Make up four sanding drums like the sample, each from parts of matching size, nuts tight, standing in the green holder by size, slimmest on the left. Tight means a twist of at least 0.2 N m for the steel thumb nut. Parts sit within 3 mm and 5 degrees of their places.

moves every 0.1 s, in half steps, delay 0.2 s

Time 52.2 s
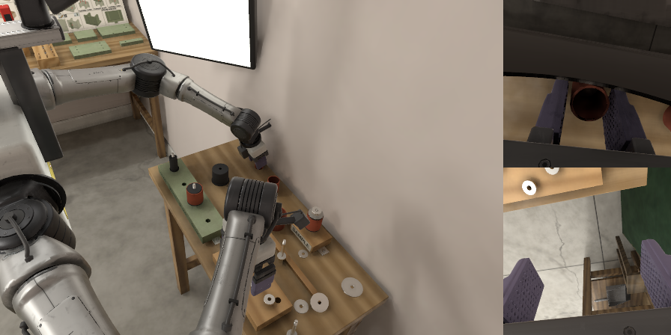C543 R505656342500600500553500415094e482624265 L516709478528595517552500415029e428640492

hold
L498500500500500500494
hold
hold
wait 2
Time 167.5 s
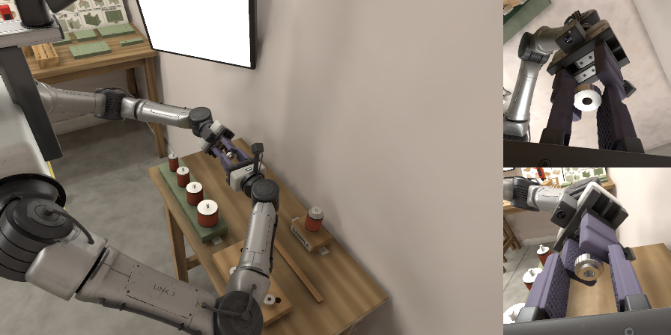C543 R493673443447500585585500553040e498676324 L493674443553501415560429537024e390677505

R530502450 L490484514509500505500
R531498448498498500500 L494466503518502511500
R524480463491496495500 L496454503525502516500
R511460484484492489500 L491456506530500519500e512384547
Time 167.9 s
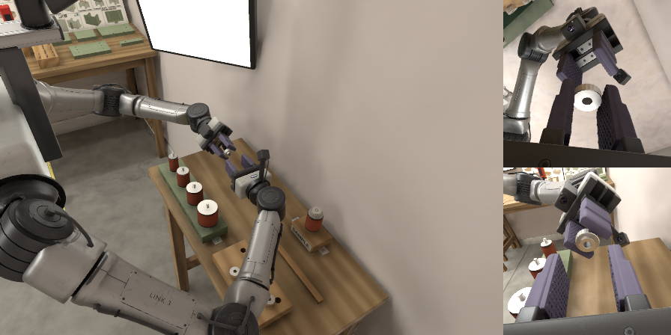C543 R497673435447500585585500553040e497677319 L491671445553505415561429534024e388675507

R500450490479488483500 L483460509532500521500
R497454482474486480500 L473464511532500521500
R496462466472486479500 L463474510532500521500
R500470453472486479500e523426478 L455484512532500521500
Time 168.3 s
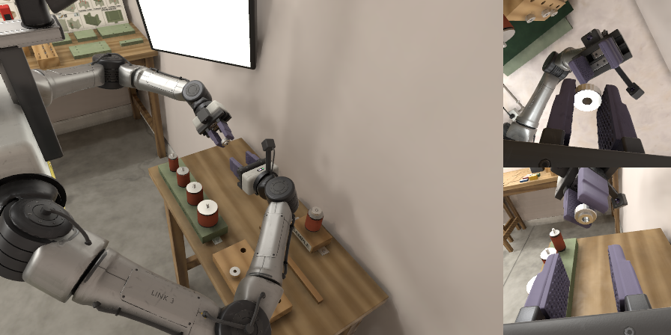C543 R499665431443515580581500558040e501668316 L488663447550530419571432519024e390652517

R501484445474486478500e516434473 L452498515532500521500
R502496441474486478500 L450510517532500519500
R500508439475484476500 L450518517532500519500
R500514439475484476500 L450524515530502521500
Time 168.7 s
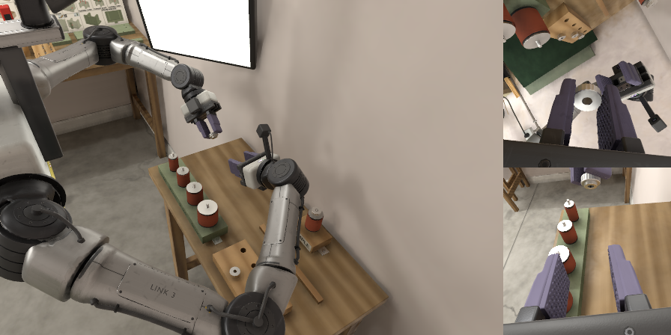C543 R499660421440540569575500566040e506653311 L479660450545555430580441505024e388632521

R500522439475484476500 L452528517530500521500
R502524441477486476500 L454528516532500521500
R502528443477486474500 L454528516532500521500e501460496
R502530443477486474500 L456530516532500521500e503460495
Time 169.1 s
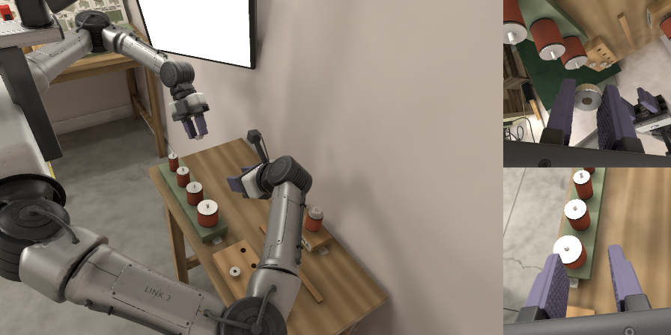C543 R499663408442561553567500574040e506646305 L469666453535575445588453493024e384622522

R504530442479486473500 L456532516532500521500e505466495
R504532442479484473500 L456532516532500521500e511470492
R504532444481484471500 L456534516530500521500
R505532446481486471500 L458534517530500521500
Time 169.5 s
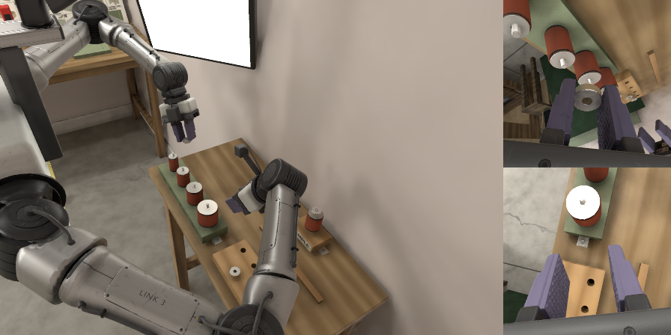C543 R499670395451579537560500580040e505641300 L459672457523591464594470483024e384614522

R505532446481486471500 L460536515532500521500
R505532446483486471500 L464538514532502521500
R505534446483486471500 L473538511529502517500
R505538448482486469500e490490475 L483534509525500514500
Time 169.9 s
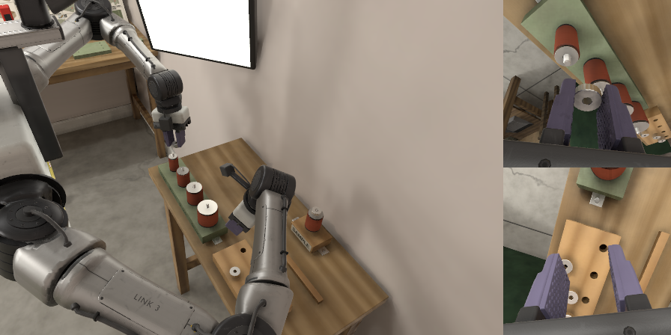C543 R500677384466592520550500586040e503639295 L450680460509599486597488479024e388610520

R506538452484486468500 L491520506514500510500
R507540456487484470500
R504540467489486473500
R502536479492490477500 L500500500
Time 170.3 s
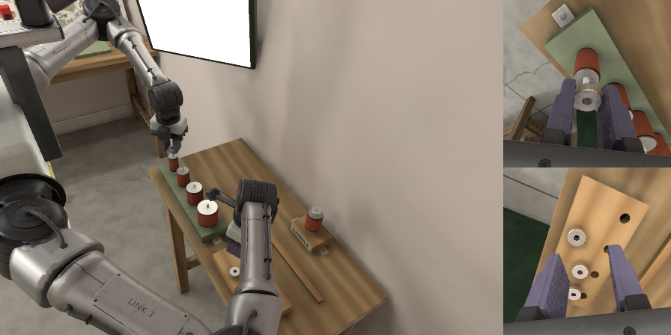C543 R501685373487599506541500591040e501638290 L447686462500600500597500477024e395609517

R502520489495494485500
R501508496497498494500
R502500500
hold
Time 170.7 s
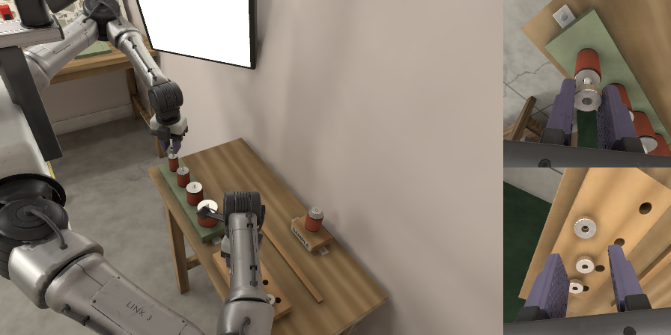C543 R502691369501600500535499594040e499639287 L447686462500600500597500477024e395609517

hold
L500504500
L500508498
L500512498
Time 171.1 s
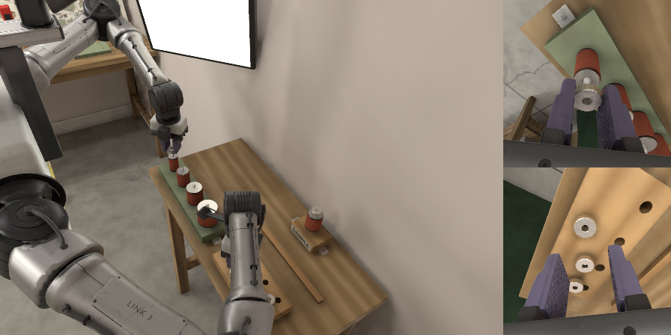C543 R502691369500600500535500594040e499639288 L447686462500600500597500477024e395609517

L500512500
L500514500
L500512500500506500500
L500508500500544500500e504496497
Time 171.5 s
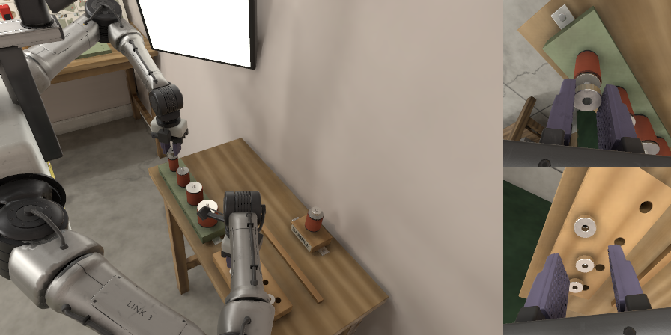C543 R502691369500600500535500594040e499639288 L447688462500600500597500477024e395611517

L498502500500584500500e502494498
L498502500502606500500
L498502500502610500500
L500502500500610502500e504494497
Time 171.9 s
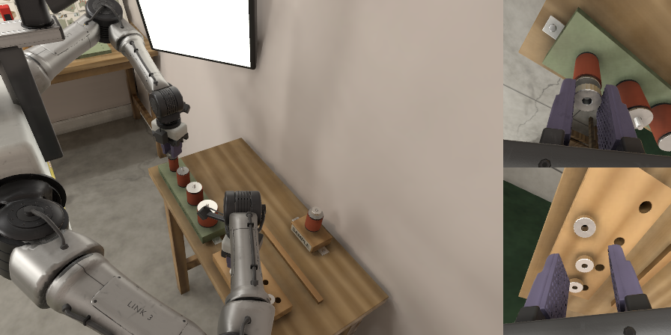C543 R502690369500600500535500594040e499639288 L447689462500600500581500441024e396611516

L500502500500610502500
L498502500500610500500
L498502500500608500500e502498498
L498502500500610500500
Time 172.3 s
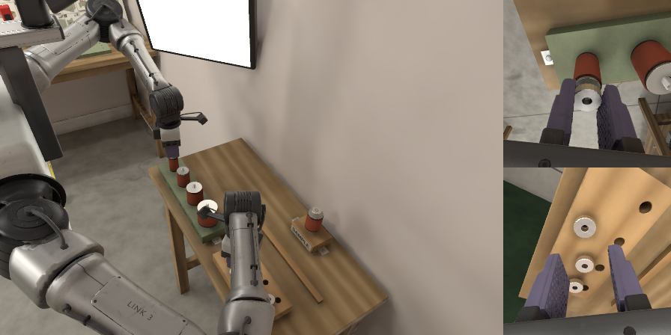C543 R502691369500600500535500594040e499639288 L447689462500600500513500401024e396610516

L500502500502610502500
L500502500502610500500e504498497
L500502500500608500500
L500502502500610500500
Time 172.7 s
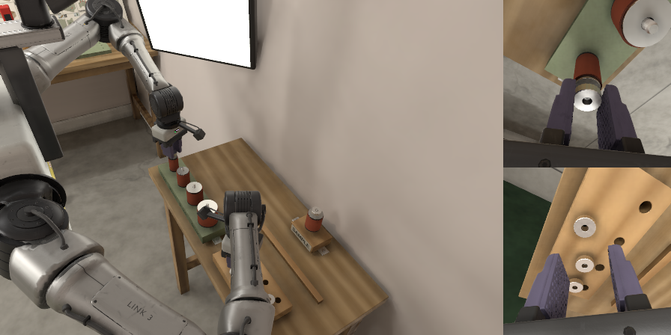C543 R502691369500600500535500594040e499639288 L447689462500600500438500421024e396610516

L500502500500610500500e504498497
L500502500502608500500
L500502500502608500500
L500502500500610500500e500500500
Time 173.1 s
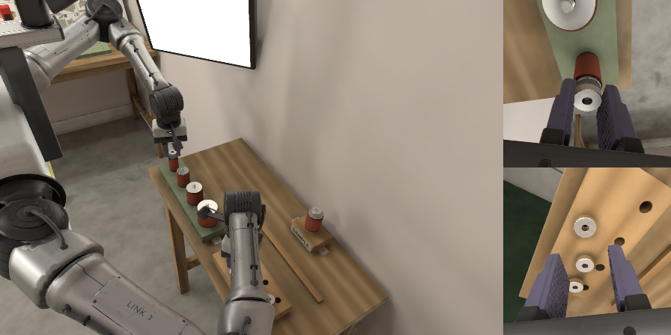C543 R502690369500600500535500594040e499639288 L447689462500600500401500489024e396610516

L500502500500610500500
L500502500500608500500
L500502500500610500500e502498498
L500502500500610500500
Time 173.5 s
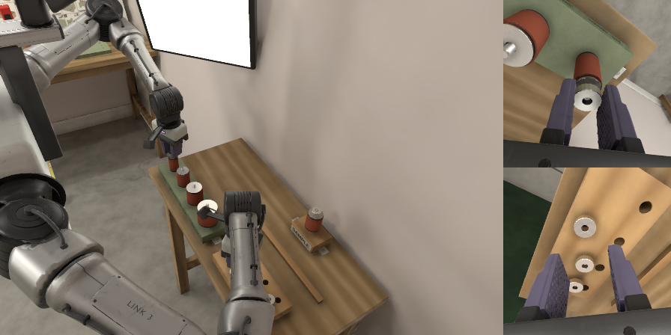C543 R502691369500600500535500594040e499639288 L447689462500600500423500564024e396609516

L500502500500610500500
L500502500500610500500e500498500
L500502500500608500500
L500502500502608500500
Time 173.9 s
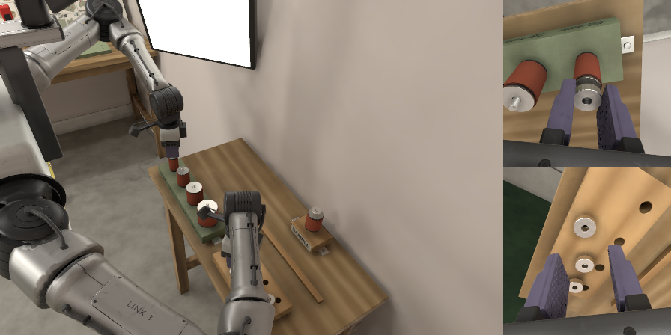C543 R502691369500600500535500594040e499639288 L447689462500600500493500600024e396609516

L500502500502602500500e504498497
L500502500500564500500
L500502500500524500500
hold
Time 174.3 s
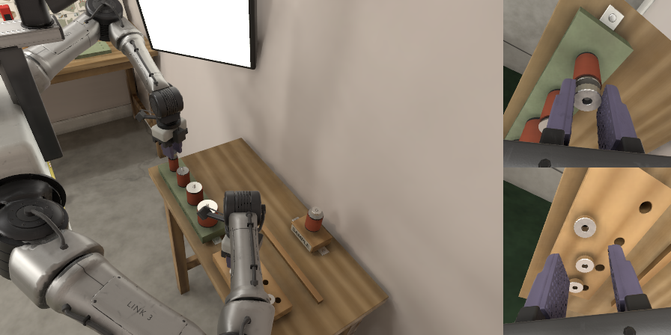C543 R502691369500600500535500594040e499639288 L447689462500600500564500577024e396608516

hold
L500502500500500500510
hold
hold
hold
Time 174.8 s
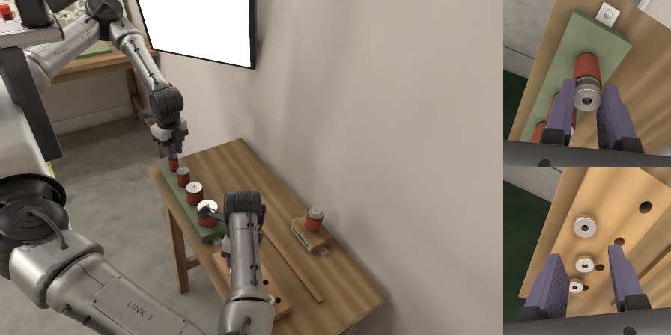C543 R502691369500600500535500594040e499639288 L447689462500600500566500575024e396608516

hold
L500506500
L500510500500492500500
L500508500500452500500
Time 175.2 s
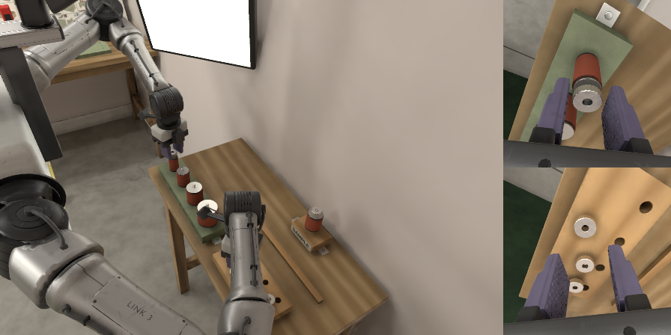C543 R502691369500600500535500594040e499639288 L447690462500600500566500575034e397609516

L500502500500412500500e504502497
L498500502500390500500
L500500500500386500500
L500500500500388500500e500502500
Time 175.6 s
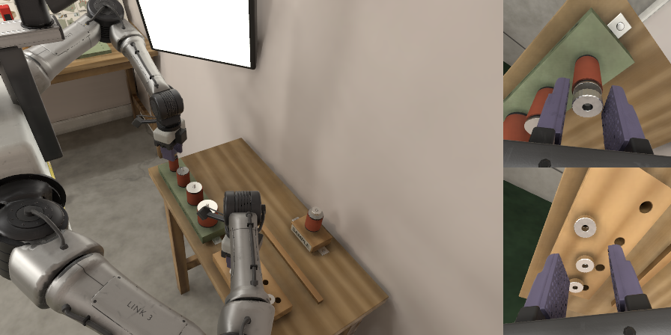C543 R502691369500600500535500594040e499639288 L447691462500600500528500596034e397610516

L500502500500388500500
L500500500500386500500
L500500500500386500500e498502502
L500500500500388500500
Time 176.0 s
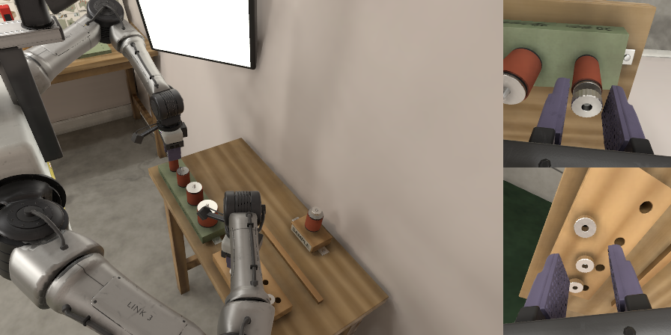C543 R502691369500600500535500594040e499639288 L447691462500600500448500586034e397610516

L500500500500386500500e500500500
L500500500500388500500
L500500500500388500500
L500500500500388500500e500502500
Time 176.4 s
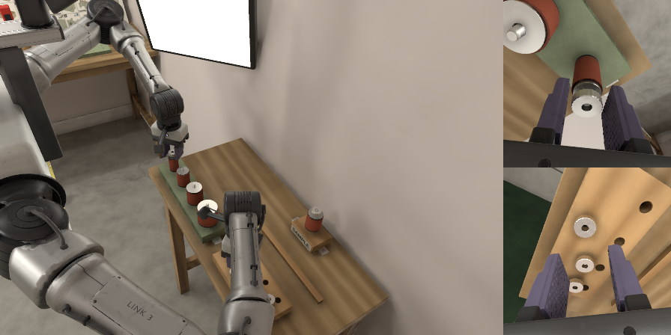C543 R502691369500600500535500594040e499639288 L447691462500600500402500519034e396611516

L500500500500386500500
L500500500500386500500
L500500500500386500500e498502502
L500500500500386500500
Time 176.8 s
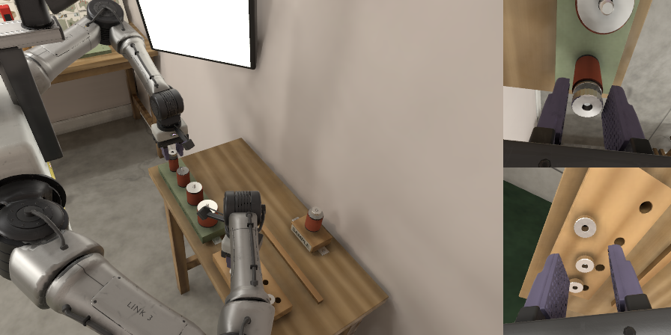C543 R502691369500600500535500594040e499639288 L447691462500600500419500441034e396612516

L500500500500388500500
L500502500500388500500e500502500
L500500500500386500500
L500500500500386500500
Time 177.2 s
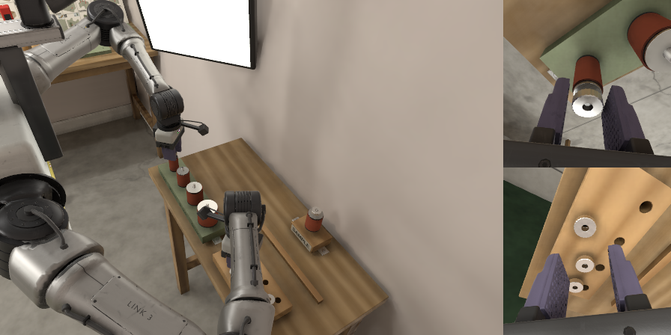C543 R502691369500600500535500594040e499639288 L447691462500600500489500401034e396613517

L500500500500386500500e498504502
L500500500500388500500
L500500500500388500500
L500500500500386500500e496502503
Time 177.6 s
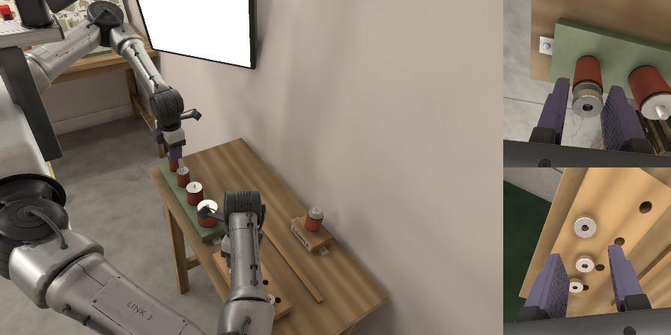C543 R502690369500600500535500594040e499639288 L447691462500600500566500425034e396614517

L500500500500386500500
L500500500500386500500
L500500500500394500500e500502500
L500500500502432500500
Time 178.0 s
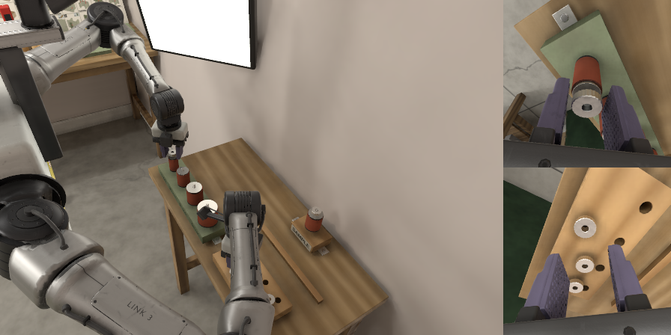C543 R502691369500600500535500594040e499639288 L447691462500600500600500497034e395615517

hold
hold
hold
L498500500500496500482
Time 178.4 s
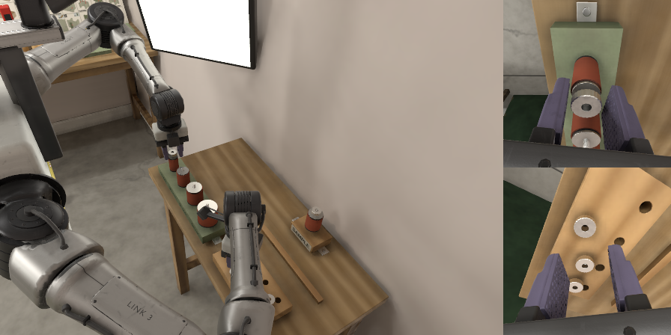C543 R502691369500600500535500594040e499639288 L447691462500600501593500537034e396615517

L500500500500500500500
L500500500500540500500
L500500500498586500500
L500500500498610500500e502494498
L500500500500614500500
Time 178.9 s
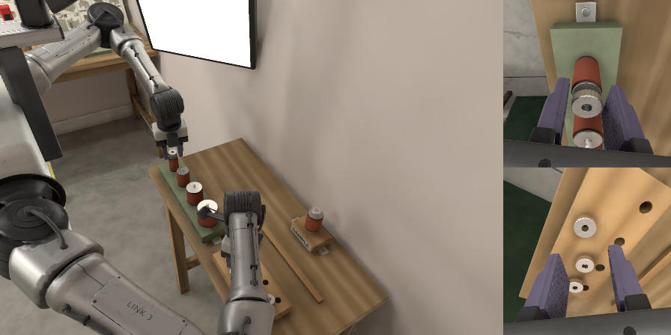C543 R502691369500600500535500594040e499639288 L447691462500600501596500528034e396615517

L500500500500614500500
L500500500500614500500e502494498
L500500500500614500500
L500500500500614500500
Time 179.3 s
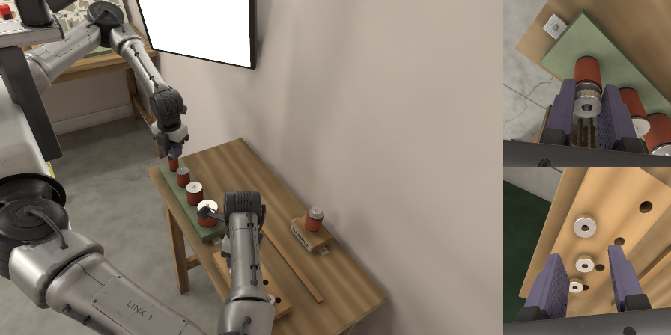C543 R502691369500600500535500594040e499639288 L447691462500600500586500449024e396614517

L500500500500614500500e500494500
L498500500500614500500
L498500500500614502500
L498500500500614502500e505494495
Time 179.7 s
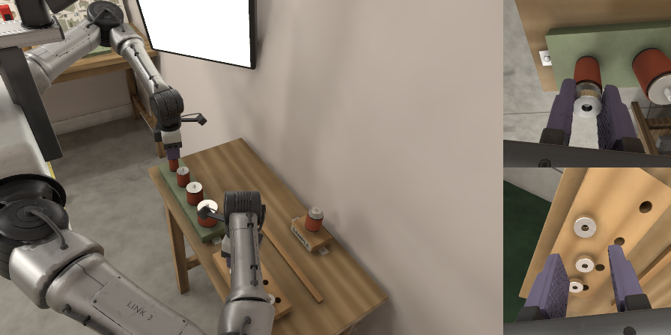C543 R502690369500600500535500594040e499639288 L447691462500600500520500402024e396613517

L498500500500614500500
L498500500500614500500
L498500500502614502500e502494500
L500500500502616502500
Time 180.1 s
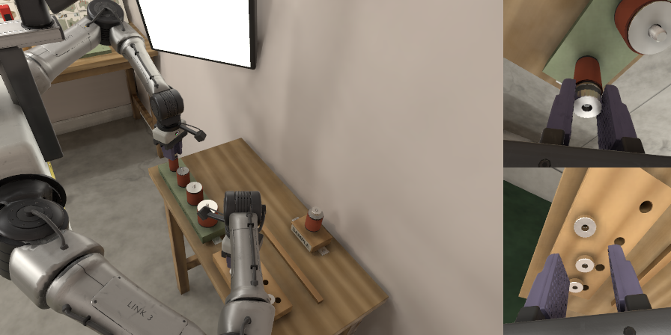C543 R502691369500600500535500594040e499639288 L447691462501600500441500419024e396612517

L500500500500614502500e504492497
L498500502500614500500
L498500502500614500500
L500500500502614502500e506494497
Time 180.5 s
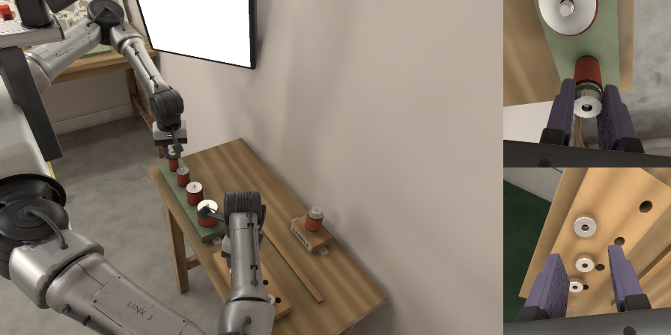C543 R502691369500600500535500594040e499639288 L447691462500600500401500489024e396612516

L500500500502614502500
L500500502500614500500e502492498
L500500502500612500500
L500500502500614500500
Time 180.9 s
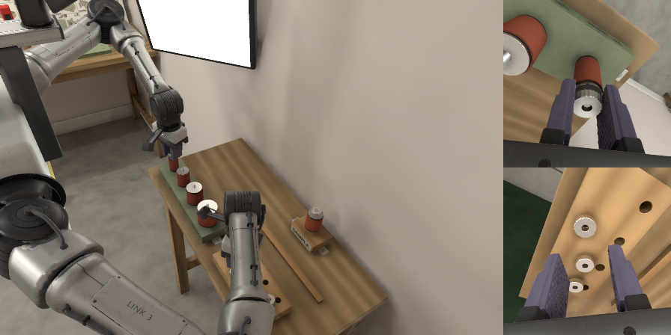C543 R502690369500600500535500594040e499639288 L447692462500600500426500567024e397611516

L500500500502614500500e504496497
L500500500502614500510
L500500500502614500509
L500500502500606500500e503496495
